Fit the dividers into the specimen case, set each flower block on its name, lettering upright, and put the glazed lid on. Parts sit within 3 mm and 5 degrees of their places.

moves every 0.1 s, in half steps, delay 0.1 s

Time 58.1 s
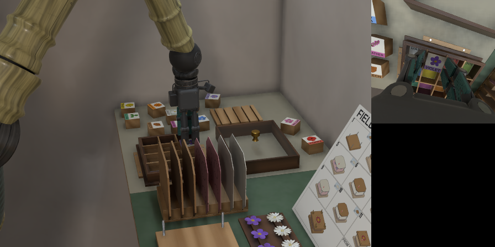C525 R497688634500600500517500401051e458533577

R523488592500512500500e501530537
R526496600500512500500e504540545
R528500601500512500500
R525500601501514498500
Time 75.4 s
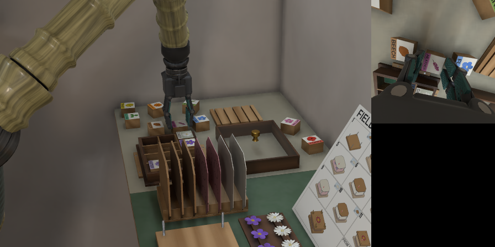C525 R489695666500600500598500520051e482556579

hold
R497498500500498500487
hold
hold
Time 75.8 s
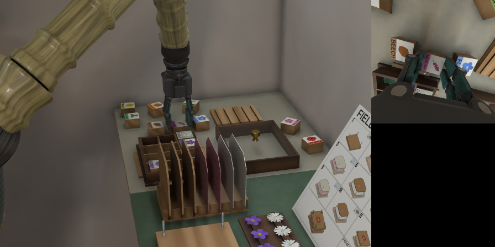C525 R488695666500600500598500521045e482556578

hold
R500498500500502500490
R500482500500500500490
R497464495500500500500
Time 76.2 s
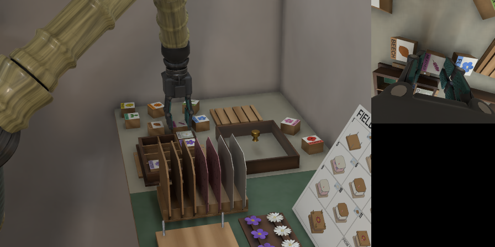C525 R489694666500600500598500521045e482555578

R490446481
R483436465
R473448441
R464470421499502502500
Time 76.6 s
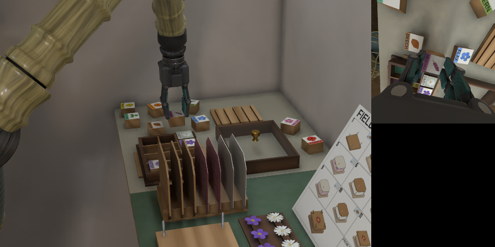C525 R485682658501600500598499521045e479544569

R460488407e489452444
R458496403e489456447
R459500406e484458453
R461500413499502502500e482462459
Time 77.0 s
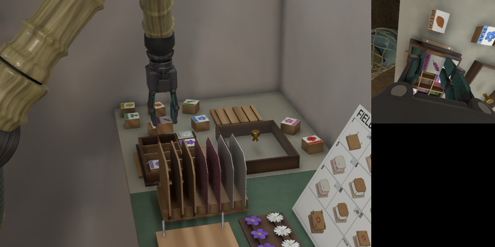C525 R477681638500600500598500520045e476534558

R465506429e485472472
R477510447e489482485
R487514471e496496499
R496516489498500499500e499504507
